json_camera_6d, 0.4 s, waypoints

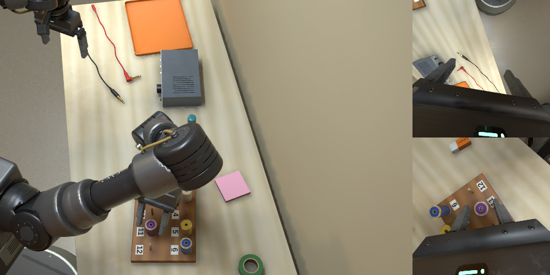R -141 224 1353, -21 88 43, -93 -31 18, 52. L -380 -247 1426, -4 58 81, -91 -35 21, 110. Camera 1290, 4 -58 -81
{"right": {"position": [-0.141, 0.224, 1.353], "rotation": [-0.293, 0.360, -0.886, -0.933, -0.310, 0.183], "gripper": 0.052}, "left": {"position": [-0.380, -0.247, 1.426], "rotation": [-0.404, 0.736, -0.543, -0.914, -0.349, 0.206], "gripper": 0.110}}

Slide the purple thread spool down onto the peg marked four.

{"right": {"position": [-0.142, 0.230, 1.362], "rotation": [-0.294, 0.363, -0.884, -0.933, -0.311, 0.183], "gripper": 0.052}, "left": {"position": [-0.381, -0.246, 1.426], "rotation": [-0.403, 0.736, -0.543, -0.914, -0.349, 0.206], "gripper": 0.110}}
